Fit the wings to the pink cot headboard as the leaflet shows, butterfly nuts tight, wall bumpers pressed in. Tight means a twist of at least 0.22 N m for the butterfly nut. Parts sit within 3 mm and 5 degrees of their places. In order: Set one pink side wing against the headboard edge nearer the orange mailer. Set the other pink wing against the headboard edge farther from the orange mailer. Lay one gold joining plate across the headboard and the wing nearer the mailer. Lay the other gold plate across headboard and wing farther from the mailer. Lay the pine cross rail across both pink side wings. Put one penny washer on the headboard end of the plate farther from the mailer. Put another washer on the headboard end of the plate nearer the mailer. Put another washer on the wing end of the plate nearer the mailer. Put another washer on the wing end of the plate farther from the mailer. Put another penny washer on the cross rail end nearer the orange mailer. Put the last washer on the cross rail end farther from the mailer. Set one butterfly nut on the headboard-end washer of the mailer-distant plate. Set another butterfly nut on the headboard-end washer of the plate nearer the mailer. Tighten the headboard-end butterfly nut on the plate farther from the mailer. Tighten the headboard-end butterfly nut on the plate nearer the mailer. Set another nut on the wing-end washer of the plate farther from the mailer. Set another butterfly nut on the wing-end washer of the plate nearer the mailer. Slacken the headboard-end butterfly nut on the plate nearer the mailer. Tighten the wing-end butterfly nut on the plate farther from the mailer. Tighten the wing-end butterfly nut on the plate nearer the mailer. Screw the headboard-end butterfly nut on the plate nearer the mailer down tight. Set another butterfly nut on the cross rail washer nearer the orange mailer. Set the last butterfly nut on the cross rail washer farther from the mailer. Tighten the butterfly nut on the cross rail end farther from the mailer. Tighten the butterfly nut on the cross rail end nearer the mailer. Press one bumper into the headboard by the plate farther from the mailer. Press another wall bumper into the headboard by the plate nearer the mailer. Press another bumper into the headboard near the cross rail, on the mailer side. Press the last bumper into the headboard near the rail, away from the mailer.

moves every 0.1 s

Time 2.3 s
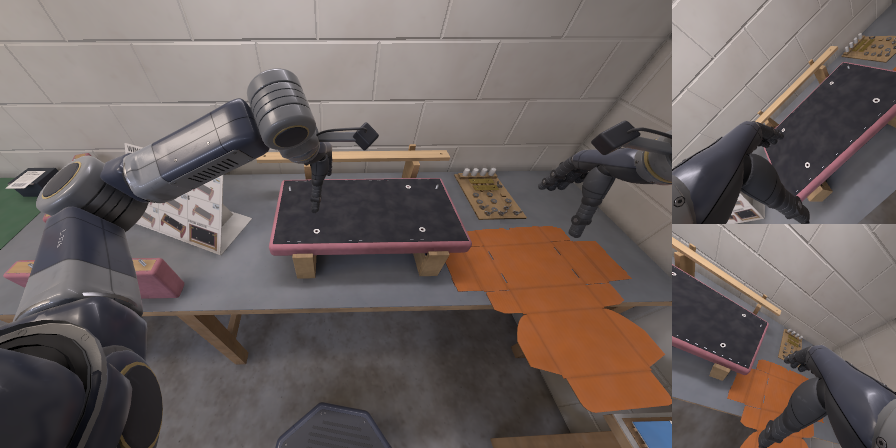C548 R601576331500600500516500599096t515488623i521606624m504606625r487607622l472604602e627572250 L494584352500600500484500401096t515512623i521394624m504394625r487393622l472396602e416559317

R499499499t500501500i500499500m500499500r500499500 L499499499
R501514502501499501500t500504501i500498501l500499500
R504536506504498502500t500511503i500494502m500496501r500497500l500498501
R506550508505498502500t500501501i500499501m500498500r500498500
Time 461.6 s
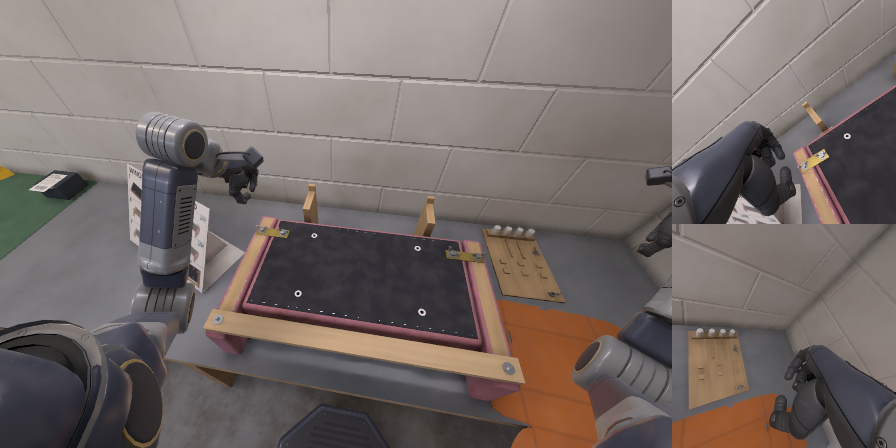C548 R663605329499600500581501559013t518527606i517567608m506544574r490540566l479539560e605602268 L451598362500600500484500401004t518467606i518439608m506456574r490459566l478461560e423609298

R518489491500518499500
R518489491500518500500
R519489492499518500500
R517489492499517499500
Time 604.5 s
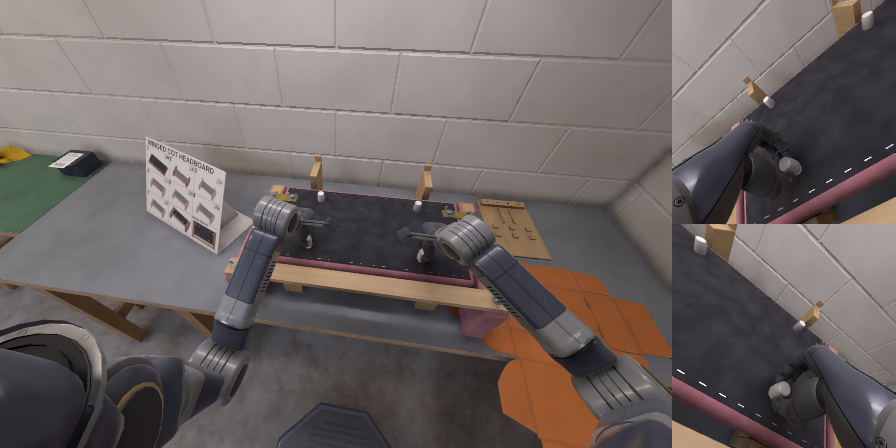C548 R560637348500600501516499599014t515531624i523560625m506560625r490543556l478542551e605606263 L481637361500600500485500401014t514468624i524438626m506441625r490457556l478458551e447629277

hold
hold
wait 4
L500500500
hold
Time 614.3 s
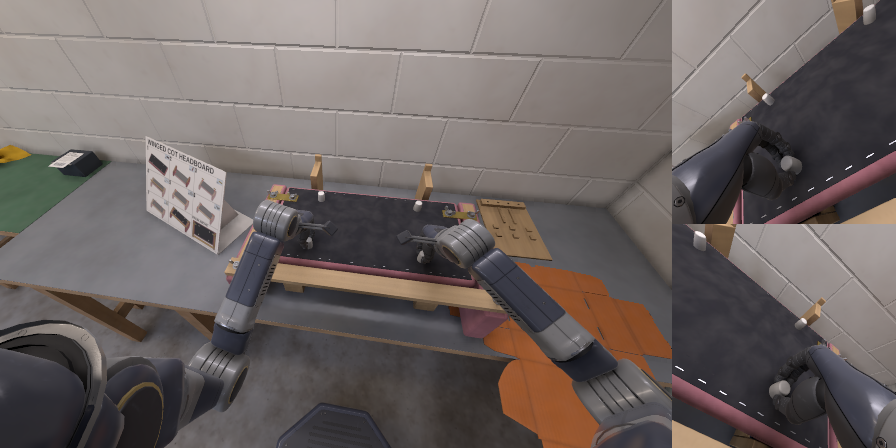C549 R561639348500600501517499599013t514533624i524561626m505561625r490543556l478542551e605607261 L480640361500600500485500401011t515467624i526438626m507444624r490457556l478458551e447629275

Rt501507498i499496499m500497499 Lt500491498i499505499m499503499
Rt500499500i500501500m500501500 Lt500501500i500499500m500499500
R501501499t500498500i500502500m500502500 L503501499t500502500i500498500m501497500
Rt500497500i500503500m500503500 Lt501502500i500496500m501496500
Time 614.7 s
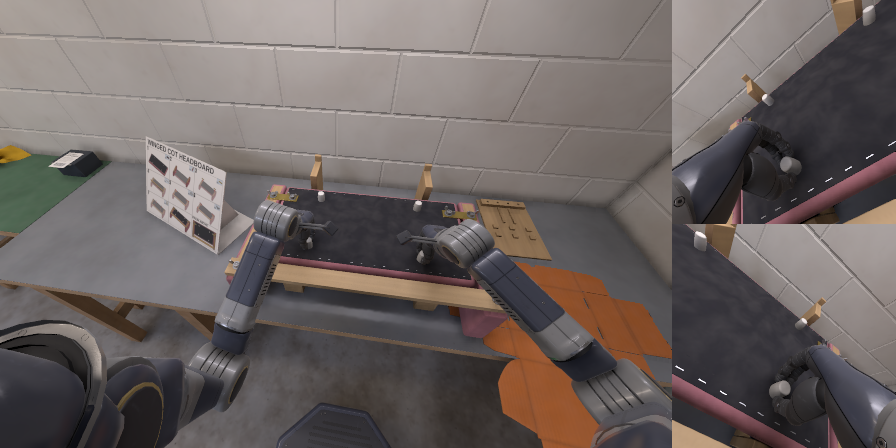C548 R561640348500600501516499599017t514531624i524564626m505563625r490543556l478542551e605607262 L481640361500600500485500401016t514470624i526436626m507442624r490457556l478458551e447629275

Rt500497500i500504500m500504500 Lt501503499i500495499m501495500
Rt501491500i500509499m500509500r500498504l501498502 Lt501509500i499491500m500487501r500501502l501502502
Rt501493500i499507499m501507500r500499503l501497503 Lt501510500i498494500m499486501r500502506l501503503
Rm501504500r500498507l500498506 Lt500506500m499490501r500501504l500502505
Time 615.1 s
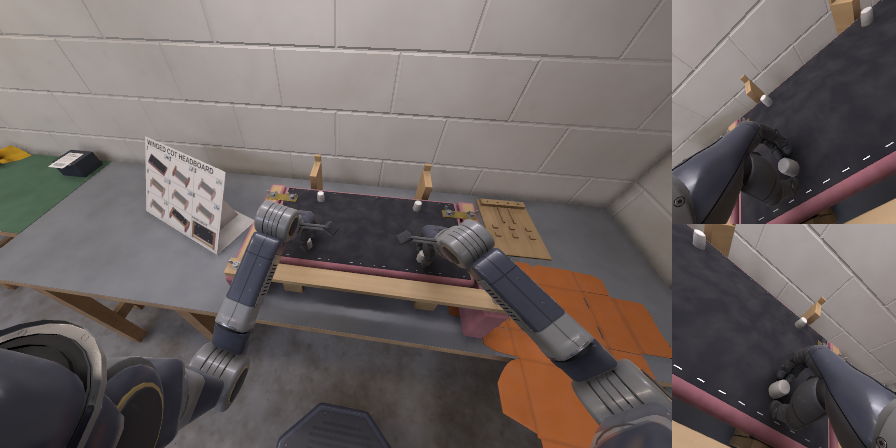C548 R561640348500600500517500599032t515524624i524571625m505570625r490541558l479540553e605607261 L481640361500600500485500401033t515477624i525429626m507430625r490458558l479460553e447629275

Ri500501500r500499504l500499504 Lt500501500m499498500r500501503
R499498499 L499498499r500500502l500501503
R499491499r500500502l501500502 L499491499t500498500m500502500l500500502
R500483498t500497500i500502500m500502500r500500502 L498483499t500501500i500498499m500499500r500500502
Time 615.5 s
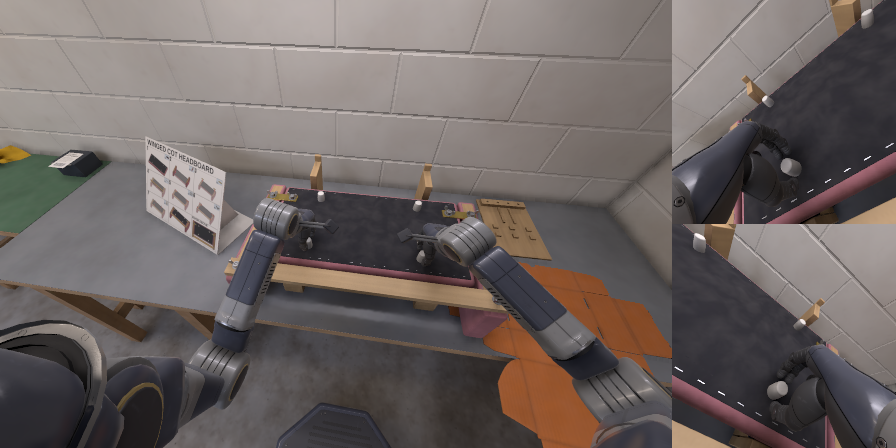C548 R561637348500600501517499599034t515522624i524572625m506571625r490540563l479539557e605607262 L481637361500600500485500401035t516478624i524428626m506428625r490459562l478461557e447629276

R505476495r500500502 L493476497r500500502l501500502
R510471491t500495500i500504500m500505500r500500502l500500502e511488500 L486471494t499504500i500496500m500496500r500500502l501500502
R516468486t500495500i500505500m500506500r500500502e514486495 L478467491t500506500i500495500m500494500r500500502
R521465482 L472465489t500504500m500496500
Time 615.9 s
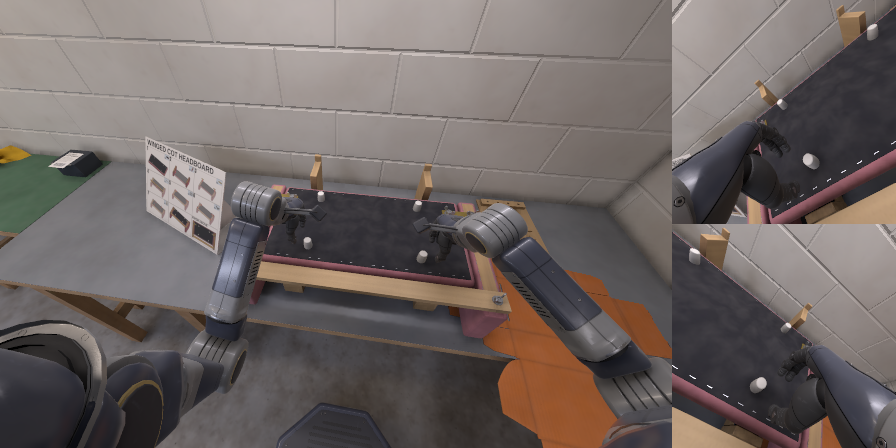C549 R565626344500600501517499599043t515518624i524576625m506576625r490540565l479539559e609602261 L475626358500600500485500401042t515482624i524424625m506424625r490459565l479461559e446627281

R523464481500499500500t500493500i500507500m500507500 L470465488t500508500i500493500m500493500r500501501
R523465481t500496500i500503500m500503500 L470465489t500503500i500497500m500497500r500501501
R523465481t500491500i500508500m500508500 L470465489500501500500t500509500i500491500m500491500
R523466482499500500500t500497500i500503500m500503500e515482491 L471466489t500503500i500497500m500497500
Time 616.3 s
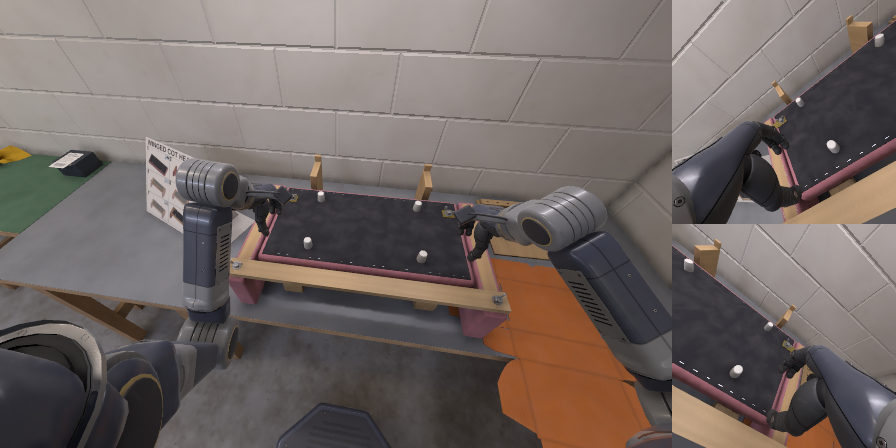C548 R577609335500600501516499599058t514510624i524584625m506584625r490540566l479539560e615597256 L460609353500600501484501401059t515490624i524416625m506416625r490460566l479461559e442623288

R519471484t501490500i500510500m500510500 L474471491t500510500i500490500m500490500
R516475486 L479475493e475484515
R514478488 L482478493e454479509
R508486492 L487487494e461484503
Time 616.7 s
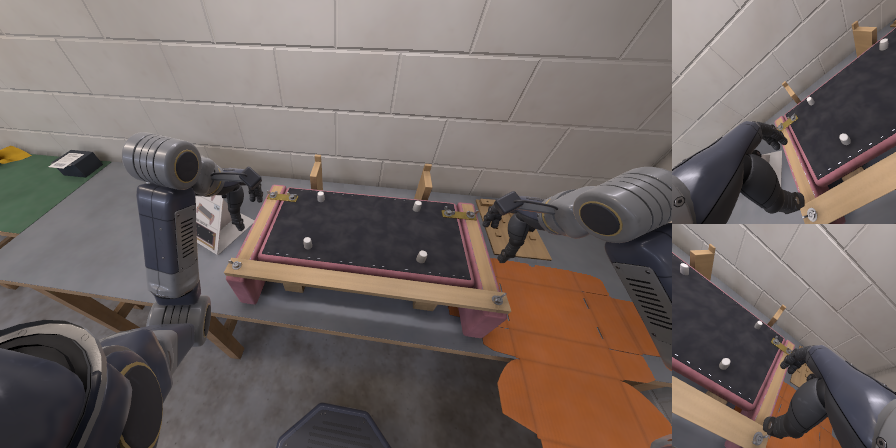C548 R584598330500600500516500599074t515502624i524592625m506592625r490540566l479539560e620591252 L451598350500600501484501401074t515497624i524409625m506409625r490460566l479461559e429616295

Rt500499500 L494496497e485494500
R500499499
R501500500
hold
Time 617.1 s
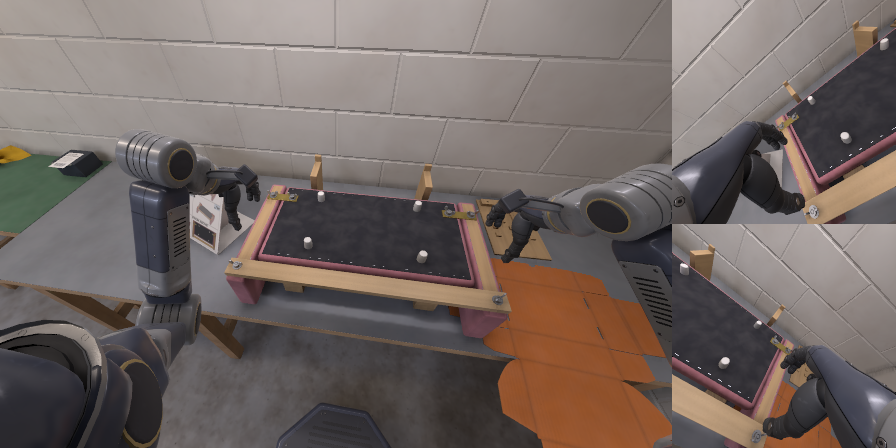C548 R585598329500600500516500599075t515501624i524592625m506592625r490540566l479539560e620590252 L451598350500600500484500401075t515498624i524408625m506408625r490460566l479461559e425614295

hold
hold
R498499499
R499499499
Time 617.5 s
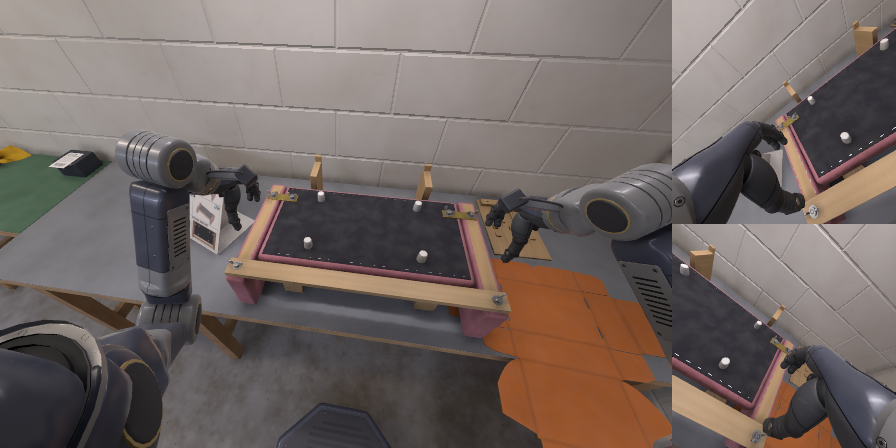C548 R584598329500600500516500599075t515501624i524592625m506592625r490540566l479539560e620590252 L451598350500600500484500401075t515498624i524408625m506408625r490460566l479461559e426614295

hold
hold
hold
hold
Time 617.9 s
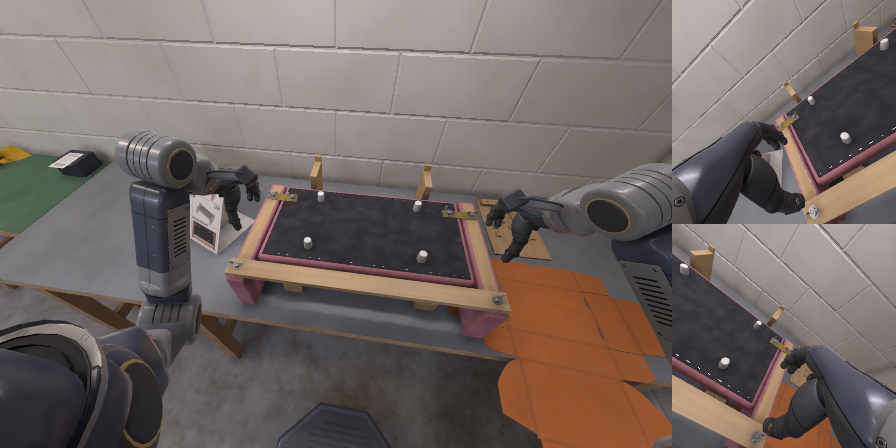C548 R584598329500600500516500599075t515501624i524592625m506592625r490540566l479539560e620590252 L451598350500600500484500401075t515498624i524408625m506408625r490460566l479461559e425614295

hold
hold
hold
hold
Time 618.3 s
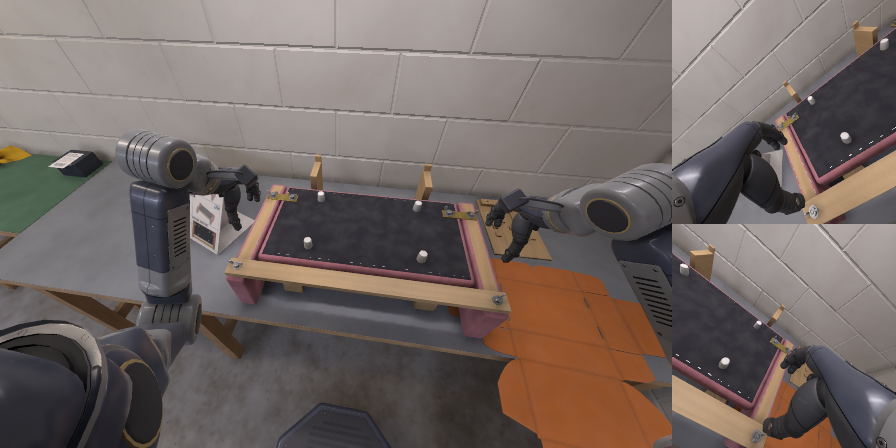C548 R584598329500600500516500599075t515501624i524592625m506592625r490540566l479539560e620590252 L451598350500600500484500401075t515498624i524408625m506408625r490460566l479461559e426614295

done
